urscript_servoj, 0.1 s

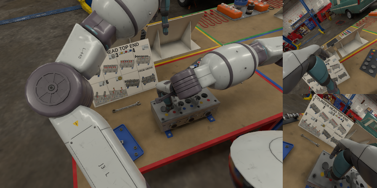R joints 141 31 -91 126 70 -91 95, 613 39 143, 0 0 -100, 100 0 0, 29, tips 22 24 153, 22 92 155, 9 54 92. L joints 156 22 -86 79 85 -91 57, 805 -16 437, 0 0 -100, -100 0 0, 119, tips 22 14 152, 30 -130 154, 6 -130 154. Torso joints 323. Base. Camera 169 248 752, 66 -16 -73, -32 -94 -9
servoj([2.4625, 0.5354, -1.5840, 2.2019, 1.2194, -1.5952, 1.6652]) # right
rq_move(193) # right
set_thumb([0.022, 0.024, 0.153]) # right
set_index([0.022, 0.092, 0.155]) # right
set_middle([0.009, 0.054, 0.092]) # right
servoj([2.7291, 0.3819, -1.5065, 1.3837, 1.4890, -1.5893, 0.9986]) # left
rq_move(0) # left
set_thumb([0.022, 0.014, 0.152]) # left
set_index([0.030, -0.130, 0.154]) # left
set_middle([0.006, -0.130, 0.154]) # left
set_torso([0.323])
set_base([0.000, 0.000, 0.0000])

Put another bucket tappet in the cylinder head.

servoj([2.5015, 0.5663, -1.5712, 2.1692, 1.2637, -1.6030, 1.6077]) # right
rq_move(194) # right
set_middle([0.009, 0.054, 0.093]) # right
servoj([2.7288, 0.3811, -1.5068, 1.3830, 1.4888, -1.5892, 0.9985]) # left
set_base([0.000, 0.000, -0.0001])
